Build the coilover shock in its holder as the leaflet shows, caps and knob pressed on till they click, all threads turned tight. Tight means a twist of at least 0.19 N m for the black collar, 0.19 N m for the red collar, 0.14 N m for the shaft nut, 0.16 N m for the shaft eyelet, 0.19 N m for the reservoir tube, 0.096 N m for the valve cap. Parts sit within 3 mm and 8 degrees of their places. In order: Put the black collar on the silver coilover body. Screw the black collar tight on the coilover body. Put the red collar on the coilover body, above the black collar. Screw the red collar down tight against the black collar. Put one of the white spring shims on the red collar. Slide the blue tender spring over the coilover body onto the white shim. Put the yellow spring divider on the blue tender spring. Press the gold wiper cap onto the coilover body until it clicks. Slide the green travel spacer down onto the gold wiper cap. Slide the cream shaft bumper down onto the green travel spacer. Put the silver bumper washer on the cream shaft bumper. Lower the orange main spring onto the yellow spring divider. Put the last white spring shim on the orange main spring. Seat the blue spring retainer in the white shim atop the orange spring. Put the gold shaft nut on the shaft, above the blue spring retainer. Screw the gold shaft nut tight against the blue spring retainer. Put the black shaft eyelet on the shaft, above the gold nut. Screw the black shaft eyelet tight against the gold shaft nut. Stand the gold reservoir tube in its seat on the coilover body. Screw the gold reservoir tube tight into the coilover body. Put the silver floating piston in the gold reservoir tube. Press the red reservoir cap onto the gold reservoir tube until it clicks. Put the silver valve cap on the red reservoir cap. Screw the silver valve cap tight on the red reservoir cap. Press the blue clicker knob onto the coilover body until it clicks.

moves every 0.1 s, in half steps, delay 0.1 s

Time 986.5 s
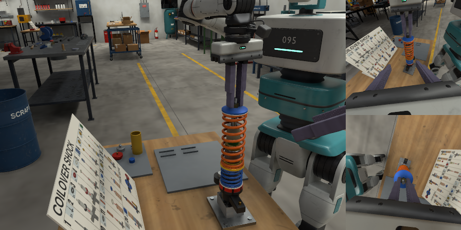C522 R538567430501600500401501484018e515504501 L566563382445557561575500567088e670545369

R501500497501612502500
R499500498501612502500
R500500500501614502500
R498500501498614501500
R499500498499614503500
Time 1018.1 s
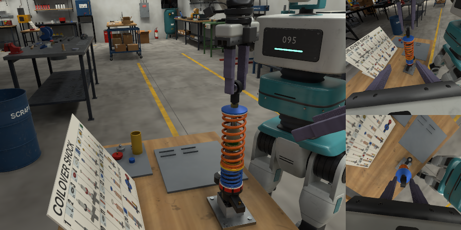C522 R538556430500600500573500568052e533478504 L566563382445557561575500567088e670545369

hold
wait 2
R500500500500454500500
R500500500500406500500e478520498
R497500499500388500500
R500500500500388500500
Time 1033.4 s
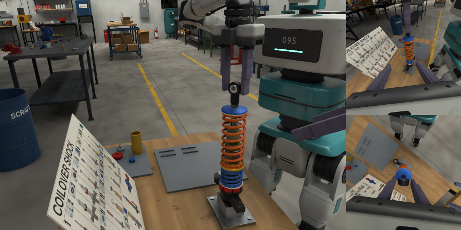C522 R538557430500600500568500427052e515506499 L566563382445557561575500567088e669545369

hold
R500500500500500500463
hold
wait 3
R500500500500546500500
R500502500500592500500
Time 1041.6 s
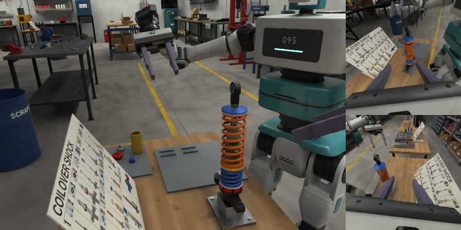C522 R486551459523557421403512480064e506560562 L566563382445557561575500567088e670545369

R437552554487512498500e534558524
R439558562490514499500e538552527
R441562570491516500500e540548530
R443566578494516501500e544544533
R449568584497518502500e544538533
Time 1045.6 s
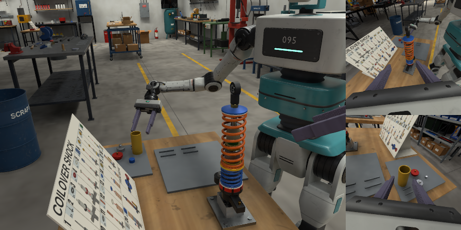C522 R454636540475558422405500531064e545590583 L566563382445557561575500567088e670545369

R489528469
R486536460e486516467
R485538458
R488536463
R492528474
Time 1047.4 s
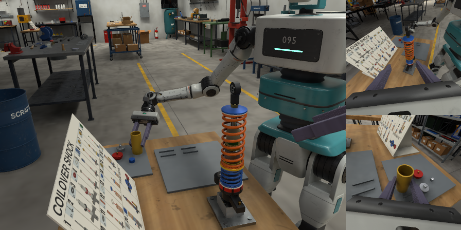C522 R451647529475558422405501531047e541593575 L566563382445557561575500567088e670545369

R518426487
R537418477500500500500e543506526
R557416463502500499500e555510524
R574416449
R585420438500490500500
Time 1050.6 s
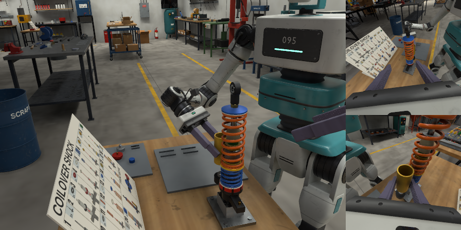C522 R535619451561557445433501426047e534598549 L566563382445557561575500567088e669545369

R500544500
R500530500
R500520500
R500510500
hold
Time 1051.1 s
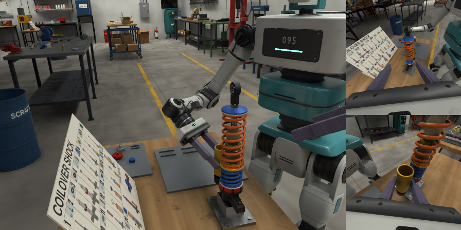C522 R535627451561557445433500426047e535599549 L566563382445557561575500567088e669545369

R500500500
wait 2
R500502500e507504496
R502504499
R500504500
hold
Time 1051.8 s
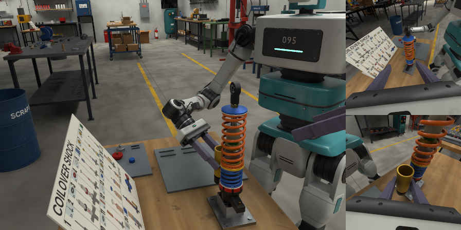C522 R535628450561557445433501426047e536600549 L566563382445557561575500567088e669545369

hold
R500500500500520500500
R497502499500538500500
R497502499500544500500
R497502499500544500500
R497502499500546500500e569514541
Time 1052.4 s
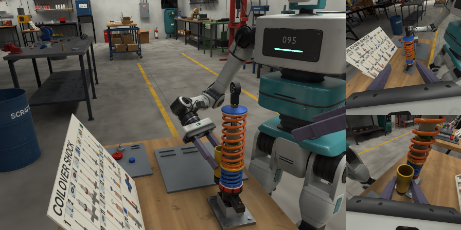C522 R535628450543557430415500447047e548603560 L566563382445557561575500567088e670545369

R497502499500544500500
R497502499500544500500
R496502500500542500500
R498502501500524500500
R498502501500506500510
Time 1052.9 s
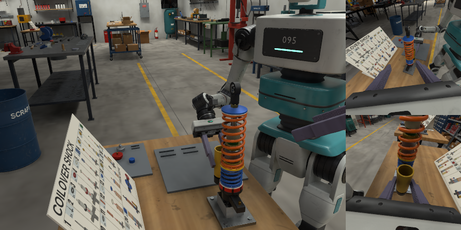C522 R534628450511557419401500486047e566605567 L566563382445557561575500567088e670545369

R498502501500500500507
hold
hold
hold
hold
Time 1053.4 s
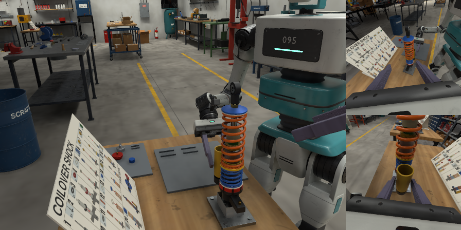C522 R534628450511557419401500487054e566605567 L566563382445557561575500567088e669545369

hold
hold
R502512508487498498500
R501524513475498496500
R491520512482500496500
R487506498
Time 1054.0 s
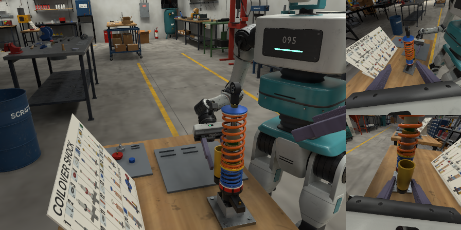C522 R534631452513547413401501486054e569604572 L566563382445557561575500567088e670545369

R498500455e497516458
R509498423e498526432
R518498442
R521500488
R510500545
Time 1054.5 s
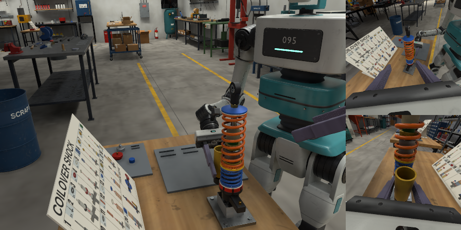C522 R536631441513547413401500486055e569607562 L566564382445557561575500567088e670545369

R493500577
R484500557500500500500
R482500513
R491502457
R507500423
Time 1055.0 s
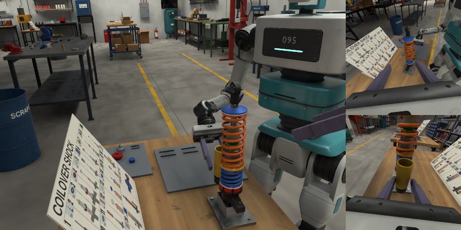C522 R534631448513547413401500486054e568605568 L566563382445557561575500567088e669545369

R517498444
R520500491
R510502545e522488538
R495500576e516478565
R486500556
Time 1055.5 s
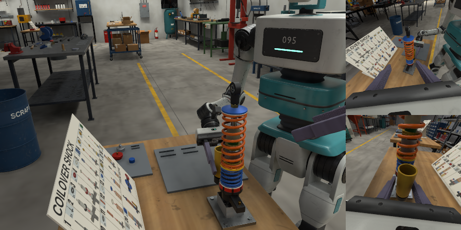C522 R535631451512547413401500486054e570604570 L566564382445557561575500567088e669545369

R480500514
R488502459
R508500424
R517498444
R520498491
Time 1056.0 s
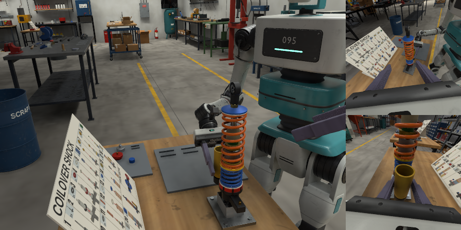C522 R535631441513547413401500486054e567607563 L566564382445557561575500567088e669545369

R510502545
R495502576e514476566
R486502556
R481500511
R490500458
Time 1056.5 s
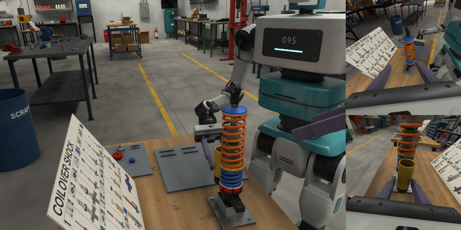C522 R533631450513547413401500486055e568604572 L566563382445557561575500567088e669545369

R508500424
R516500443
R519498489
R510500545
R493502577
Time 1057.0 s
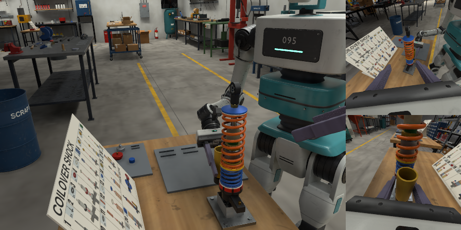C522 R536631447512547413401500486055e568606567 L566563382445557561575500567088e669545369

R486500556e504480544
R482500513
R489500456
R505500424
R516498443
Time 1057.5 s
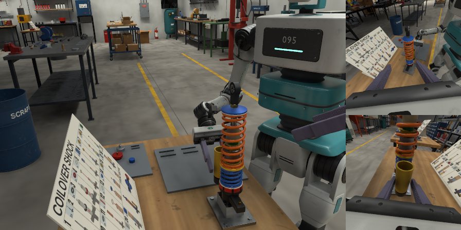C522 R534631444513547413401500485055e566606565 L566563382445557561575500567088e670545369

R521500488
R511500544
R494500579
R485500559
R482500513e492500502
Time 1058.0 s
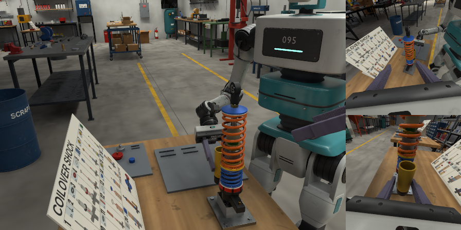C522 R534631452513547413401500486054e568603573 L566563382445557561575500567088e669545369

R489502456
R505500424
R516498443
R521498481
R517500502
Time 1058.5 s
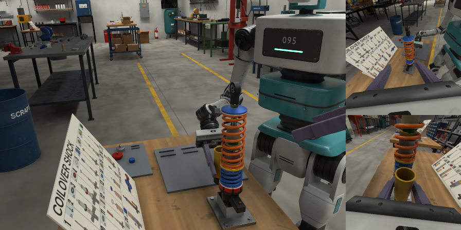C522 R536631441512547413401500486055e567607563 L566563382445557561575500567088e669545369

hold
hold
hold
R498502545
R491502581
R484500562
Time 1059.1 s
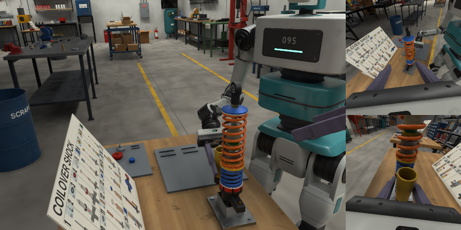C522 R535631450512547413401500486055e568604572 L566564382445557561575500567088e669545369

R482500513
R490502458e490516458
R508500424e495526431
R516498443e505518451
R519500489
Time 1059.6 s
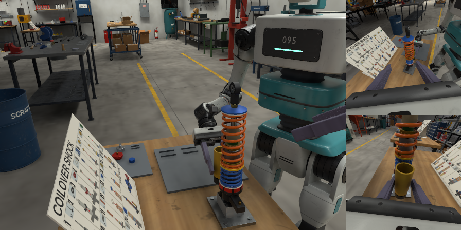C522 R535631442513547413401500486054e566606563 L566563382445557561575500567088e670545369

R510500545
R493500577
R486500556
R482500513
R490500458
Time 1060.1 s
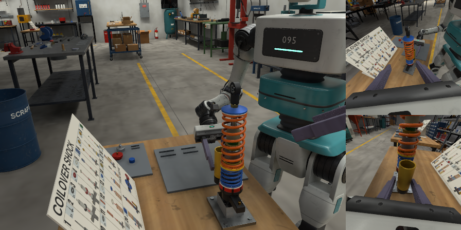C522 R533631452512547413401500486054e566603573 L566563382445557561575500567088e670545369

R507500423
R516500443
R519500489
R510500545e520488539
R493500577
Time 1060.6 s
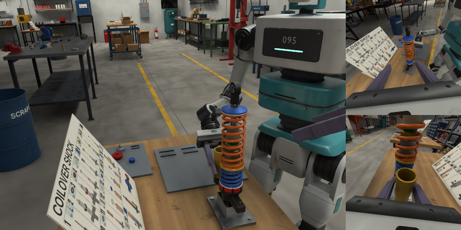C522 R536631443512547413401500486055e567605567 L566564382445557561575500567088e670545369

R486500556
R481500511
R490502458
R508500424
R516498443
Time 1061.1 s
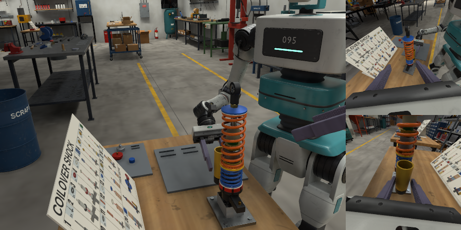C522 R534631444513547413401500486054e565605566 L566563382445557561575500567088e670545369

R519500489
R510500545
R494502579e513474568
R484500557
R482500513
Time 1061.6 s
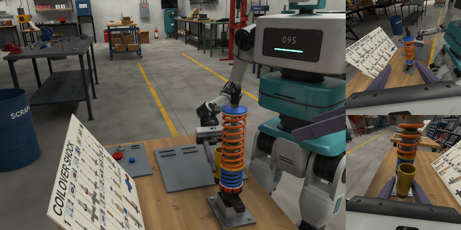C522 R535631452513547413401500486054e567602574 L566563382445557561575500567088e669545369

R491500457
R508500424
R516498443
R519500489
R510500545
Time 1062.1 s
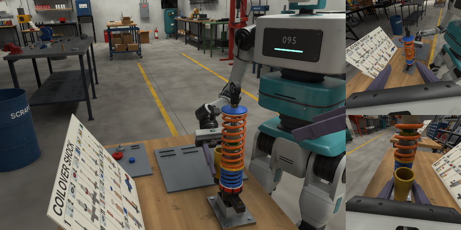C522 R536631441513547413401500486054e565606565 L566564382445557561575500567088e669545369

R493502577
R485500555
R481500511
R490500458e491518457
R508500424
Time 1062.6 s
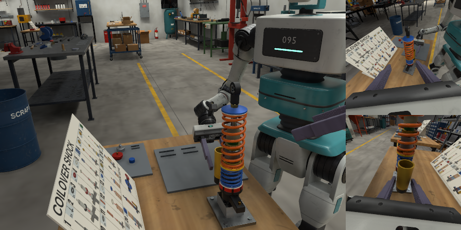C522 R534631448513547413401500485055e565603571 L566563382445557561575500567088e669545369

R516498443
R519500489
R510500545
R493502577
R486500556
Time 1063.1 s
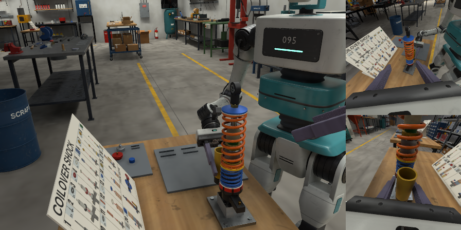C522 R535631450512547413401500486054e566603573 L566563382445557561575500567088e670545369

R481500511
R490500458
R508500424
R516498443
R520498482
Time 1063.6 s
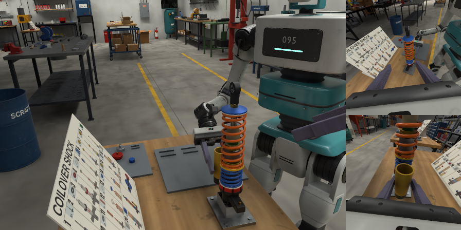C522 R535631442513547413401500485054e564605565 L566563382445557561574500567088e670545369

R514500501
hold
R505500502
hold
R505500509e509500504
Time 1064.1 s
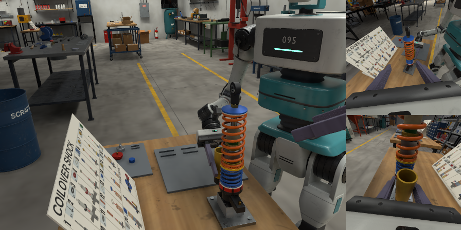C522 R536631441512547413401500486055e565606565 L566563382445557561575500567088e669545369

R500502544e512488537
R496502574502500499500
R495506544510498501500
R495508496520496503500
R499506482515486503500
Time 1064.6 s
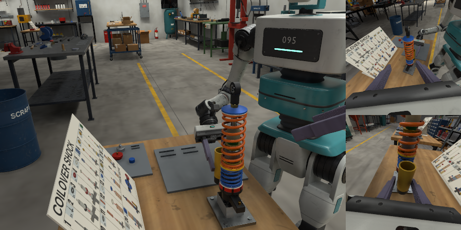C522 R535632449513553416401500485054e563603570 L566563382445557561575500567088e669545369

R501504493507472501500
R504502502502456499500
R506500503500446500500
R505500502500442500500e422486443
R506498503500442500500
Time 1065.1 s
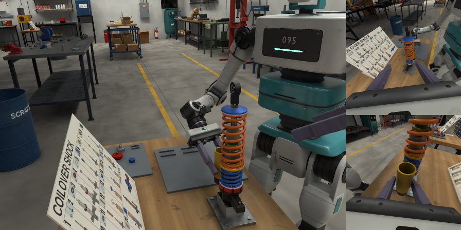C522 R536633449549556433419500441054e543601560 L566563382445557561574500567088e670545369

R505496504500452500500
R504498502500466500460
R503500501500482500460
R500500500501496502460
R501502502501500502460
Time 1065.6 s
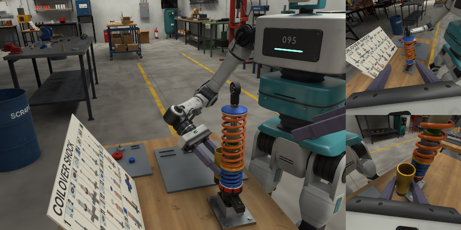C522 R537632449562556445433500425047e534598550 L566563382445557561575500567088e670545369

R501502502500500500490
R501502502500500500490
R501502502500500500490
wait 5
R499502498500518500500
R496502498500536500500
R496502498500542500500e549516555
R495502498500542500500
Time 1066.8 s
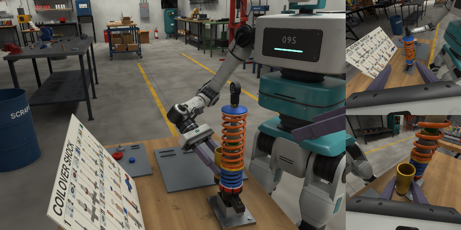C522 R536632449552556435422500437047e540600558 L566563382445557561575500567088e669545369

R495502498502544499500
R495502498502546499500
R493502499500542500500
R496502500499536498500
R498502501499522498500
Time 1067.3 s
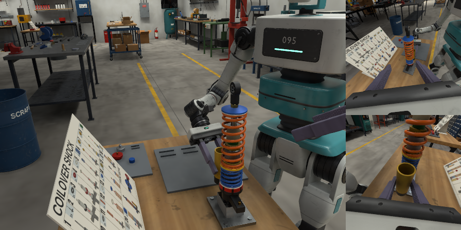C522 R535632448524556421405500470047e553602568 L566563382445557561575500567088e669545369

R498502501
hold
R498502501502506499500
hold
hold
R498502501500506500514
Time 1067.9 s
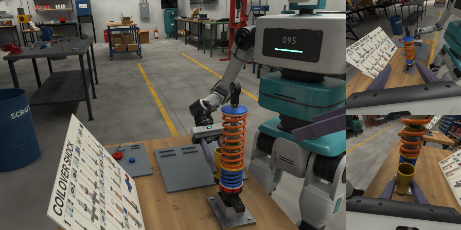C522 R535632448522556420404500473047e554602568 L566563382445557561575500567088e669545369

hold
hold
hold
hold
R499498498500502500500
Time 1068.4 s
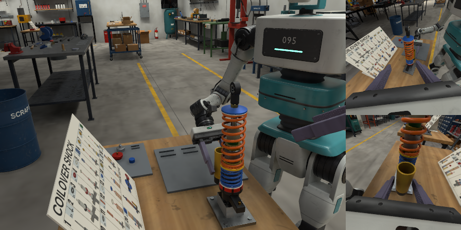C522 R535633448521556420403500475061e555602569 L566563382445557561575500567088e669545369

hold
hold
R494492522e505494518
R487486546500500500497e506482538
R474486568e498470557
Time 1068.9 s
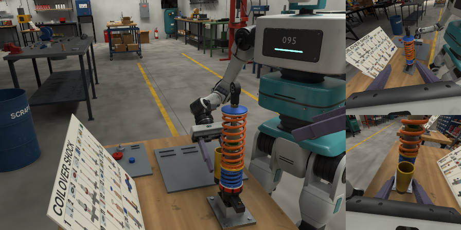C522 R534631453520556420403500476061e556600573 L566563382445557561575500567088e669545369

R459488581502500499500e492462562
R437496584e485462555
R419504585503502501482e481464543
R409508584504504502500e480468534
R409508584504506500492e483472526
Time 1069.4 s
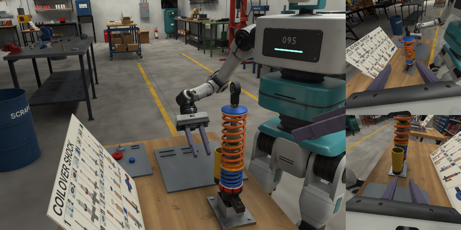C522 R513630478518558421402500478032e552590587 L566563382445557561575500567088e669545369

R406506581504512500500e489476520
R403506580503520501500
R401506577503530501500
R399504573503538501500
R395502571503546501500
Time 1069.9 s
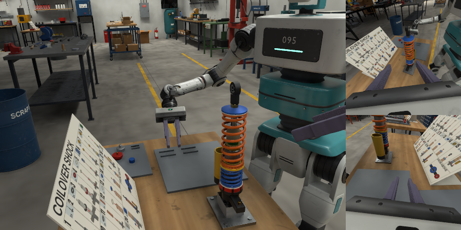C522 R485631499497560420400500504032e551585592 L566563382445557561575500567088e670545369

R393502570503554501500
R392502568502558499500e516504505
R391502571502556499500e509506500
R394498572503548501500e494500497
R396496573501538502500
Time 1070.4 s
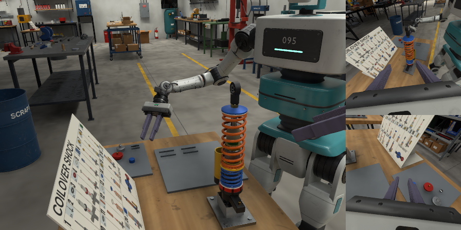C522 R456631519461561431413500550032e553585593 L566563382445557561575500567088e669545369

R401496577500526500500
R407496576502518499500
R421498563503512501500
R437506547503506501500
R453526527502504499500
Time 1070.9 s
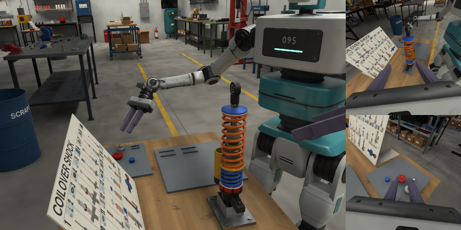C522 R434632536453562437420500560032e541582589 L566563382445557561575500567088e670545369

R463542507
R476546495
R488538491501502502500
R496524493
hold
